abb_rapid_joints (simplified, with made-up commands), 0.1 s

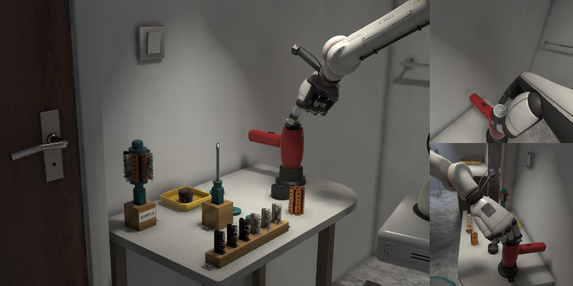R joints 10 -16 136 131 -35 -49, 544 -160 206, 49 8 -87, 22 -98 4, 22, tips 22 37 176, 21 96 178, 9 64 89, -14 60 80, -31 59 72. Torso joints 402. Camera -81 1274 546, 52 -82 -26, -85 -53 0
MoveAbsJ [10.0,-15.7,136.4,130.7,-34.9,-49.3], v10, fine, tool0;
g_MoveTo 21.6;
Set_thumb [21.6,37.3,176.4];
Set_index [21.2,96.2,178.5];
Set_middle [9.4,64.1,88.6];
Set_ring [-14.0,60.4,79.6];
Set_little [-31.1,59.3,72.5];
Set_torso [401.6];

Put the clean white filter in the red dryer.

MoveAbsJ [9.7,-16.4,135.3,132.6,-35.7,-51.8], v80, fine, tool0;
g_MoveTo 31.1;
Set_thumb [21.6,28.8,176.4];
Set_index [21.2,105.3,178.0];
Set_middle [9.4,62.6,96.1];
Set_ring [-14.0,59.5,83.1];
Set_little [-30.1,56.8,75.9];
